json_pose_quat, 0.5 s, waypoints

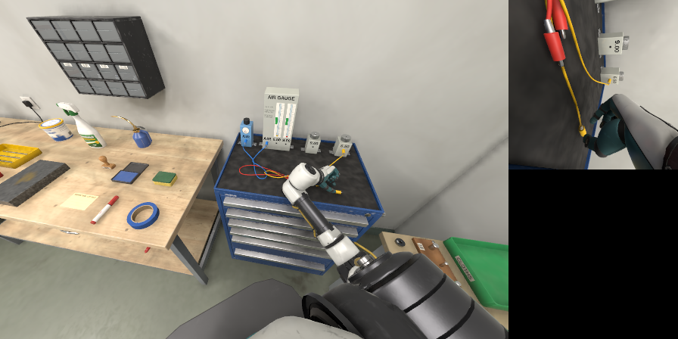R 330 -535 32, -49 -57 -66, 72 -69 5, 11, tips 15 28 124, 15 66 125, 6 43 74, -10 40 66, -22 39 60. Base. Camera 66 -41 574, 64 -32 -70, -44 -90 0
{"arm": {"position": [0.330, -0.535, 0.032], "rotation": [0.185, 0.841, 0.349, -0.371], "gripper": 0.011, "thumb": [0.015, 0.028, 0.124], "index": [0.015, 0.066, 0.125], "middle": [0.006, 0.043, 0.074], "ring": [-0.010, 0.040, 0.066], "little": [-0.022, 0.039, 0.060]}, "base": [0.000, 0.000, 0.000]}

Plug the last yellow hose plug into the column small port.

{"arm": {"position": [0.317, -0.547, 0.011], "rotation": [0.185, 0.841, 0.351, -0.368], "thumb": [0.016, 0.029, 0.124]}}
